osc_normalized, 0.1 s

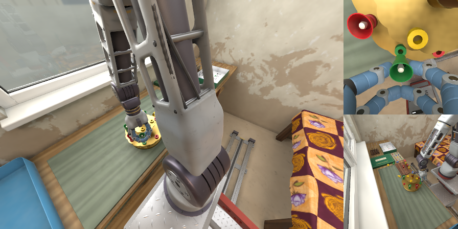R 554 -42 147, -20 7 -98, -34 -94 0, 18, tips 18 -16 145, 18 18 146, -18 4 141, -18 -5 141. Base. Head -53 45. Camera 252 125 623, 43 -56 -71, -80 -60 0

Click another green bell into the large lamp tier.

[-0.002, 0.004, -0.029, 0.000, 0.000, 0.000, 0.95, 0.000, 0.000, 0.000, 0.000, 0.000, 0.000, 0.000, 0.000, 0.000, 0.000, 0.000, 0.000, 0.000, 0.000, 0.000, 0.000, 0.000]
